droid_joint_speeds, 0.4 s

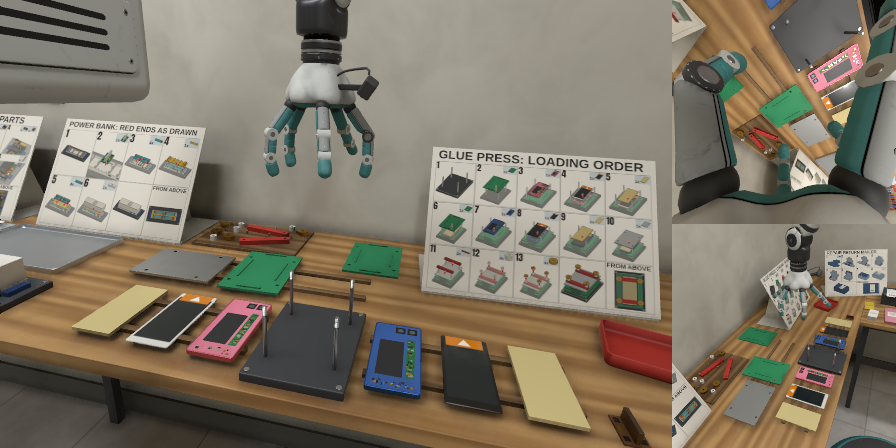R joints 18 29 118 0 33 -109, 495 -145 253, 0 0 -100, -2 100 0, 129, tips 0 -74 147, 113 -37 129, 42 58 147, -42 58 147, -112 -36 130. Torso joints 868. Base. Camera -93 -298 361, 93 19 -32, 22 -98 4

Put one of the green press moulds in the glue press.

[-0.35, 0.22, -0.18, -0.03, -0.04, 0.36, 0.33, 0.000, 0.025, 0.000, 0.000, 0.000, 0.000, -0.008, -0.012, 0.000, 0.008, -0.012, 0.000, 0.000, 0.000, 0.000, 0.000, 0.000, 0.000, 0.000]
